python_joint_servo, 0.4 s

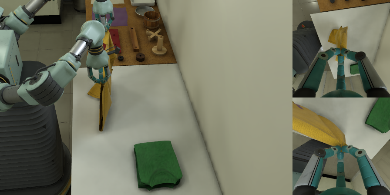R joints 128 33 -100 92 -104 121 -66, 482 -175 1107, 9 0 -100, -12 -99 -1, 2, tips 0 -9 146, 7 5 146, -8 2 147. L joints 129 22 -100 73 -107 129 27, 521 137 1156, 8 0 -100, 92 39 8, 1, tips 0 7 147, 7 -5 148, -8 -6 146. Torso joints 259. Base. Camera 466 -1160 1995, 15 69 -71, 99 -15 6
right.servo_j([2.241, 0.584, -1.746, 1.614, -1.809, 2.109, -1.149])
right.gripper.move(0.002)
right.move_thumb(0.000, -0.009, 0.146)
right.move_index(0.007, 0.005, 0.146)
right.move_middle(-0.008, 0.002, 0.147)
left.servo_j([2.254, 0.393, -1.738, 1.268, -1.873, 2.253, 0.475])
left.gripper.move(0.001)
left.move_thumb(0.000, 0.007, 0.147)
left.move_index(0.007, -0.005, 0.148)
left.move_middle(-0.008, -0.006, 0.146)
torso.move(0.259)
base.move(0.000, 0.000, 0.000)

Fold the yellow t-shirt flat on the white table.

right.servo_j([2.134, 0.582, -1.760, 1.563, -1.887, 1.965, -1.147])
right.gripper.move(0.048)
right.move_thumb(0.000, 0.023, 0.121)
right.move_index(-0.031, -0.018, 0.106)
right.move_middle(0.032, -0.018, 0.105)
left.servo_j([2.150, 0.359, -1.717, 1.213, -1.931, 2.109, 0.542])
left.gripper.move(0.052)
left.move_thumb(0.000, -0.028, 0.119)
left.move_index(-0.035, 0.020, 0.102)
left.move_middle(0.030, 0.017, 0.106)
